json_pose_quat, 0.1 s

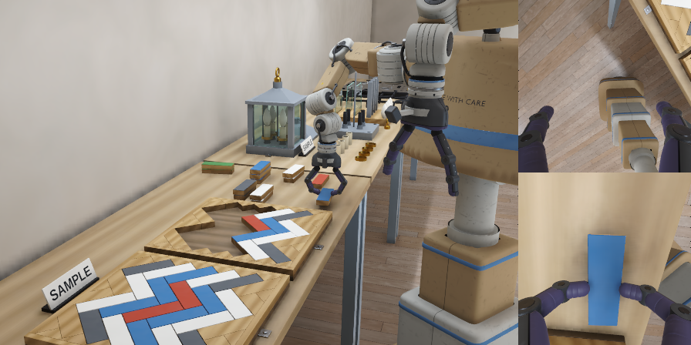R 85 -486 34, 0 0 -100, -64 77 0, 32, tips 0 -25 130, 0 24 131. L 441 167 330, 0 0 -100, 0 -100 0, 126, tips 0 75 146, 0 -74 147. Base. Camera 1218 794 638, -54 -79 -30, -82 57 -1
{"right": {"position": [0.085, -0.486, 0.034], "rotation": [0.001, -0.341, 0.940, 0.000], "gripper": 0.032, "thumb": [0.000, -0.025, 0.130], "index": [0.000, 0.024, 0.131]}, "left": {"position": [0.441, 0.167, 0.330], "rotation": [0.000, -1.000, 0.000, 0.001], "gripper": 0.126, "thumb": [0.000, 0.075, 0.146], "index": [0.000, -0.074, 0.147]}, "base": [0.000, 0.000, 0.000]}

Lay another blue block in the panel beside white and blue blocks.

{"right": {"position": [0.084, -0.486, 0.034], "gripper": 0.017, "thumb": [0.000, -0.016, 0.126], "index": [0.000, 0.010, 0.125]}, "left": {"rotation": [0.000, -1.000, 0.000, 0.000]}, "base": [0.001, -0.001, -0.001]}
